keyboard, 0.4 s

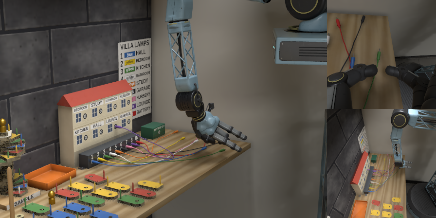R 231 655 2121, 47 76 45, 77 -10 -63, 16, tips 0 -21 158, 30 125 157, 0 19 160, -30 125 156. Base. Camera 709, 0 23 97, 100 0 0

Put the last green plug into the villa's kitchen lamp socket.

> d2 f2 w1 e1
